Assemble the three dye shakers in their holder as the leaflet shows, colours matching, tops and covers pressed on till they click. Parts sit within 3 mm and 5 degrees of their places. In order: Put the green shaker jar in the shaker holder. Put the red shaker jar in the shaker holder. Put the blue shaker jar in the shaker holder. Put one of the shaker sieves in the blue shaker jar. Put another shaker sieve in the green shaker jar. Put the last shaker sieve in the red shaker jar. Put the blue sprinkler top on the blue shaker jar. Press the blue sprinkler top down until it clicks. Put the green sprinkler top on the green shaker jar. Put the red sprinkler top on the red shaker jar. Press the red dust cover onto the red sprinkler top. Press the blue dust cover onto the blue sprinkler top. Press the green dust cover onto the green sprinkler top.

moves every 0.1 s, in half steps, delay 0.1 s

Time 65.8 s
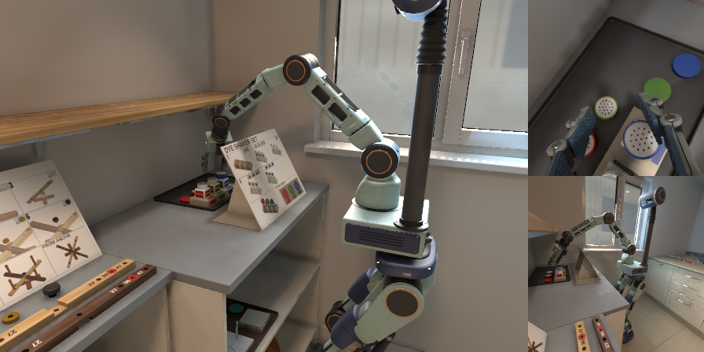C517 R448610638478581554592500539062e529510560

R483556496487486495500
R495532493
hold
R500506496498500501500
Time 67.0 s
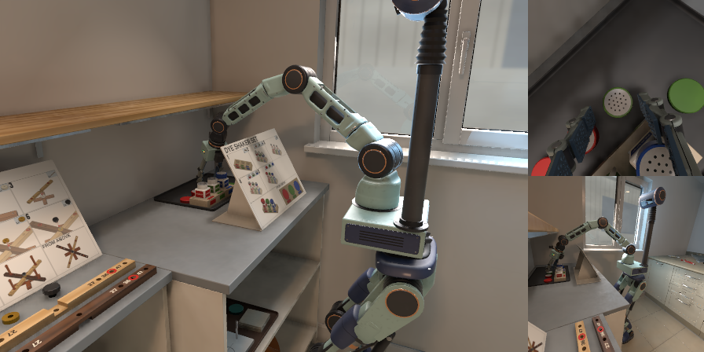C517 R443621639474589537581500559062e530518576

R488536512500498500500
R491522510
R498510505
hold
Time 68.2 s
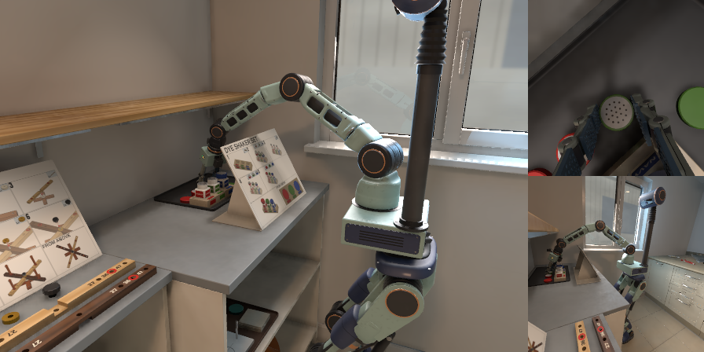C517 R441628642473590535579500561044e528524580

R502478499501500502500
R507456495506502504500
R515428480513506510500
R520412461519512514500
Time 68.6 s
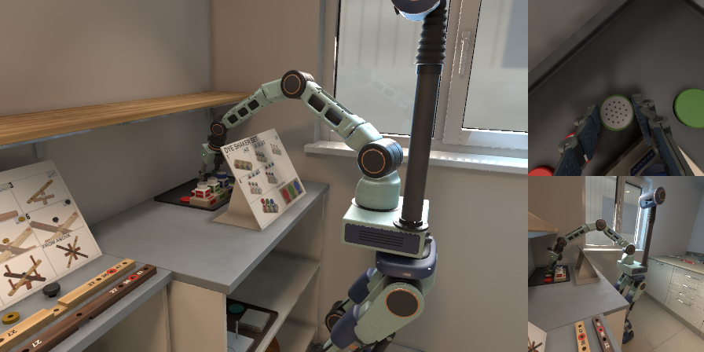C517 R441623642472589537579500561044e529521578

R518408445521524513500
R512418432517532508500
R515442418512536503500
R526470413510538502500e495480407
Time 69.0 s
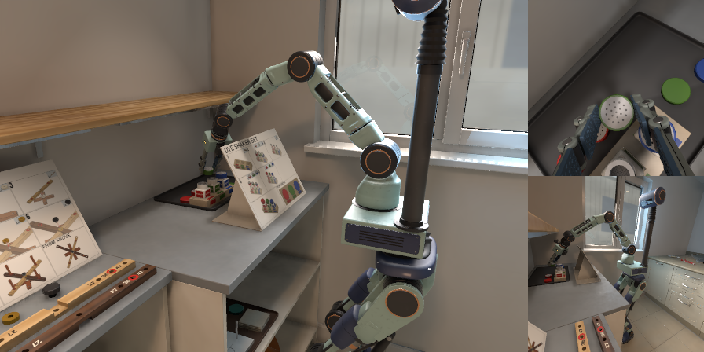C517 R445605631470580552587501549044e532506557

R529500420507534501500
R527522441506528499500
R516522467504516498500
hold
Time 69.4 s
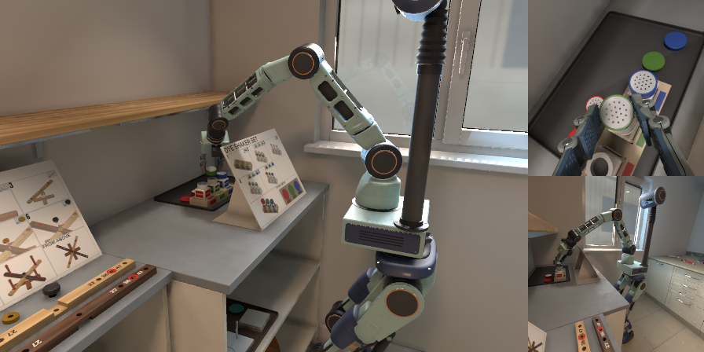C517 R450603614482577562596501526044e531503540

hold
R498500501498500501500
R497502499
R498512501
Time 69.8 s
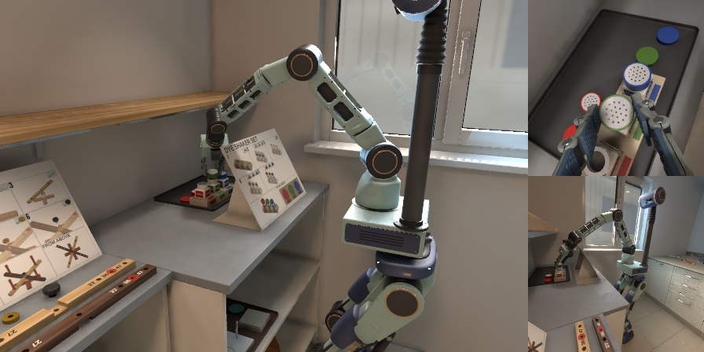C517 R451604613484576563597500524044e530504539

R499522503
R499518503
hold
R500500504
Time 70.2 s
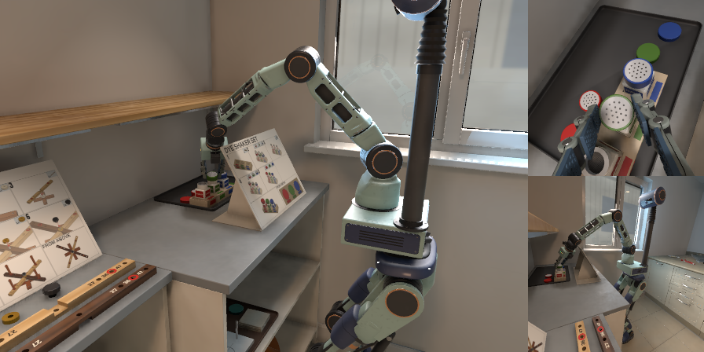C517 R450607613484576562597500524044e528505539

R498500510497500499500
R497502508488500497500
R500504504478500494500
R500506504471500493500
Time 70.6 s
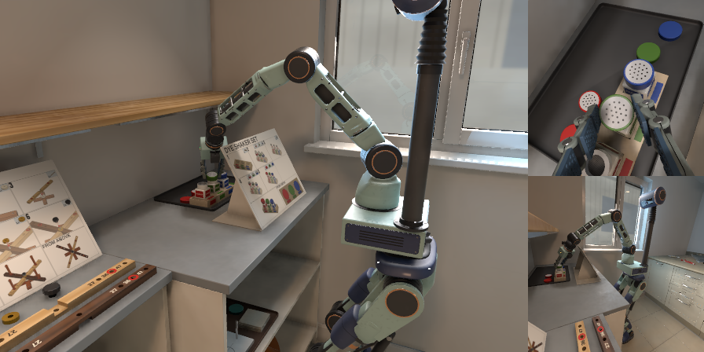C517 R450608614485579560597500524044e528505542

R498506505468500492500
R497504503478500494500
R498502501491500499500
hold
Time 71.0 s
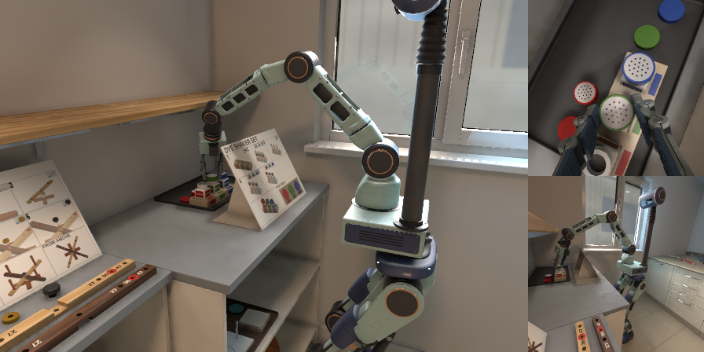C517 R450609615490590543597499524044e529507553

hold
hold
hold
R500510500
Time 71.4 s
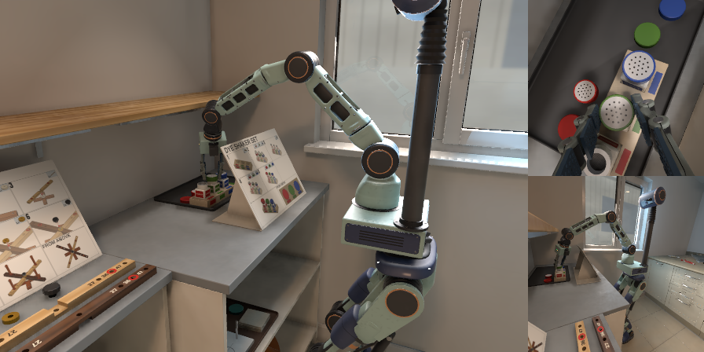C517 R450609615490590542597500524044e530507554

R500522500
R499528503
R499528503
R499532503
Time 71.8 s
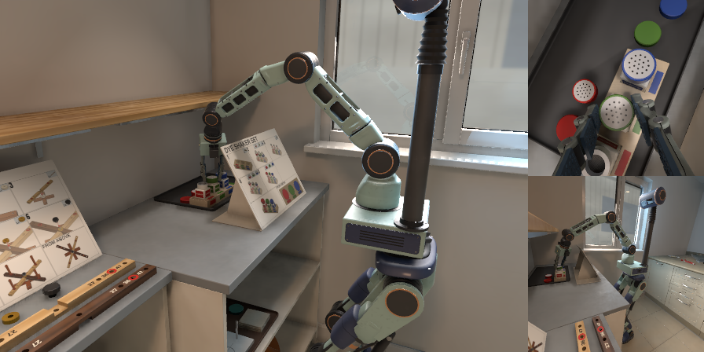C517 R450610615489590543597500524044e529508554

hold
R500516500
R499500498
R499488498
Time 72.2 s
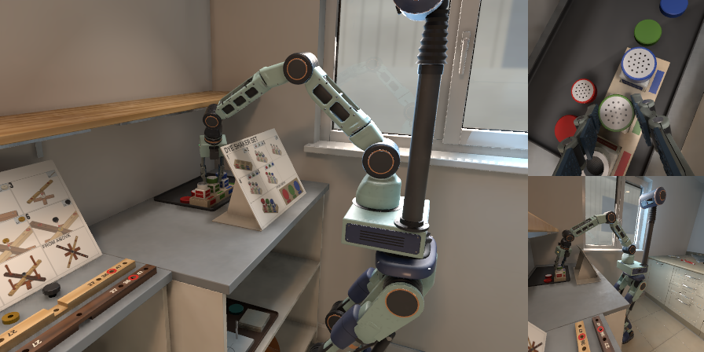C517 R450612615489590543597500524044e528508554

R499478498
R499480498
R499492498
hold
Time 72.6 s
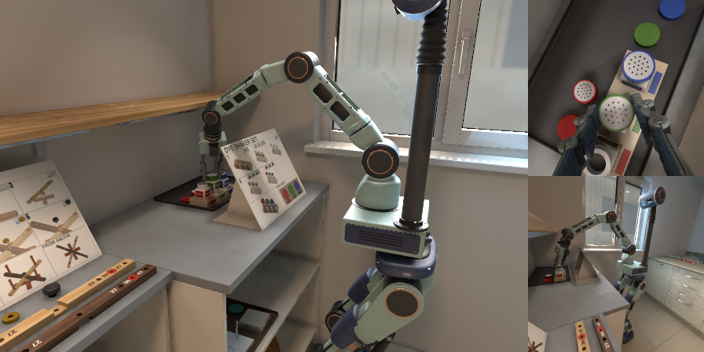C517 R450609615490590543597500524044e529507553

hold
R500512500
R500522500498498501511
R500520500
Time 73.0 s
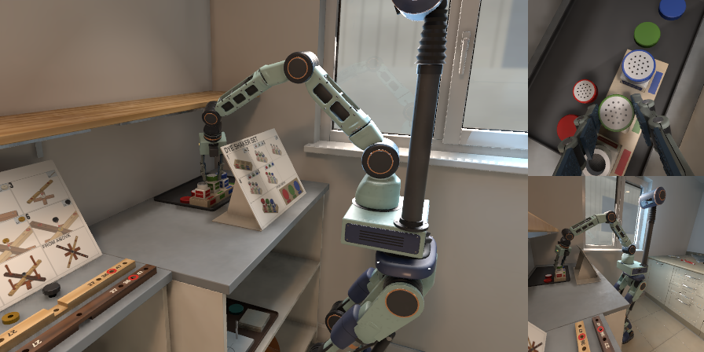C517 R450610615490590543597500524044e529507553

hold
hold
R500496500
R501480502503496501500
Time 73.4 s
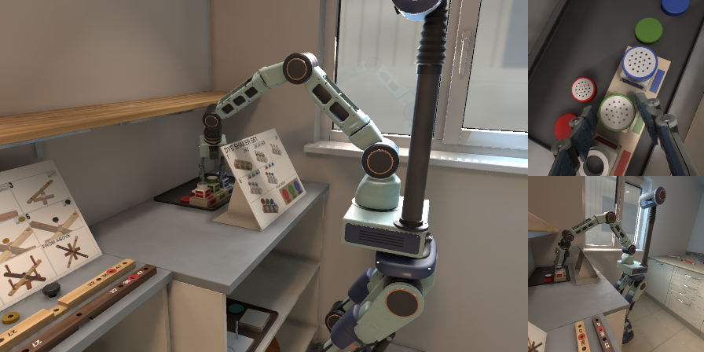C517 R450612615489590542597500524055e529508554

R500462504505490502500
R492458512508480503500
R476468521510470502507
R460494524511464504500
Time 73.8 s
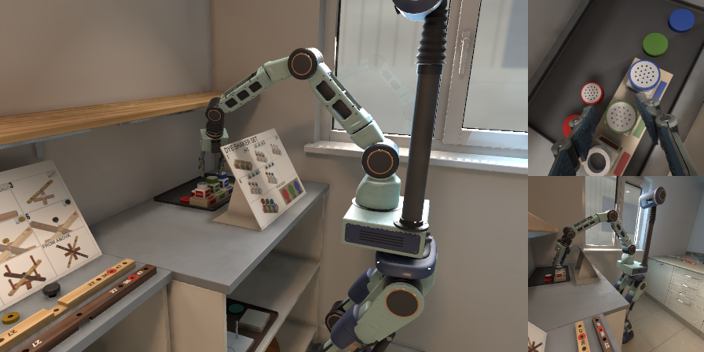C517 R449605617483588545594500535055e532505553

R449522522509464505500
R452556520503464501500
R459578520497464497500
R473570514491470493500
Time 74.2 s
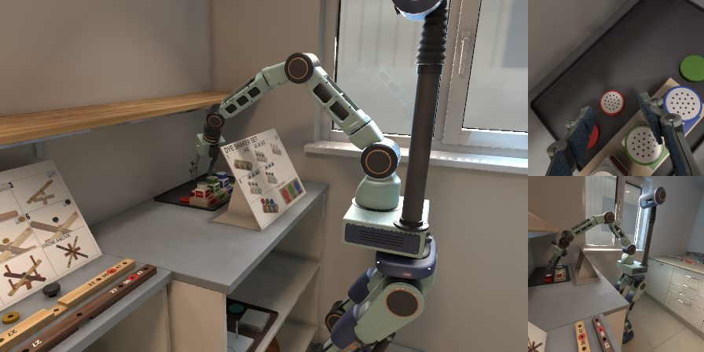C517 R439612622470586542581499559062e530508559

R485548504488478492500
R493524499491488495500
hold
hold
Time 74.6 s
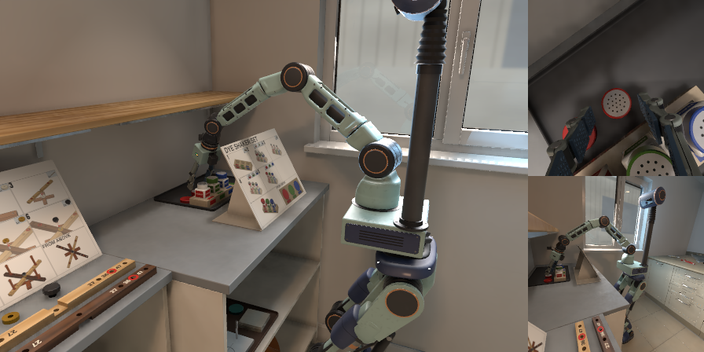C517 R435621623469590532572500570062e528516570

hold
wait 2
R501500502
hold
hold
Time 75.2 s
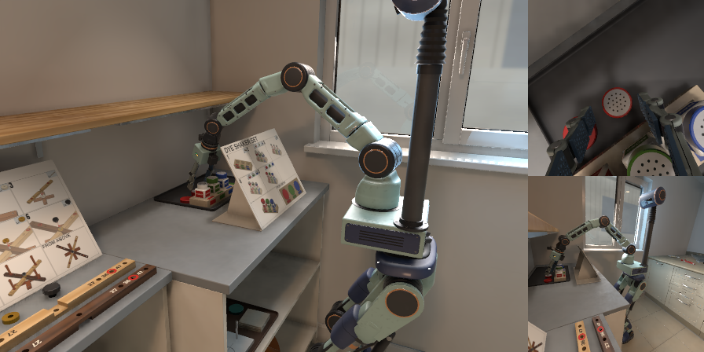C517 R436621623469590532572500569062e528516570

hold
R497510503
R494520507
R491528510e490522517
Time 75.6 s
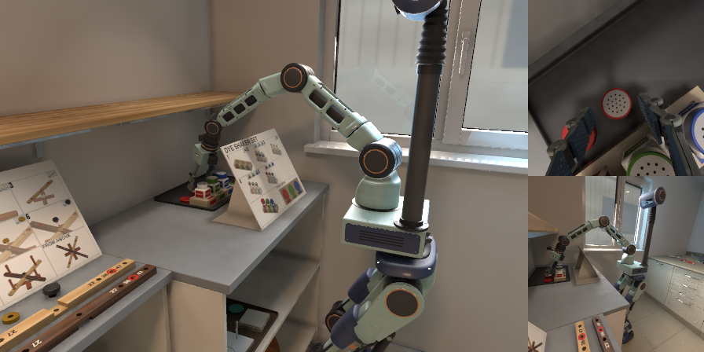C517 R435622623469590532572500569062e528516570

R489528511e490524517
R493522509e489520511
R493512505e493512505
R498506501e496506502
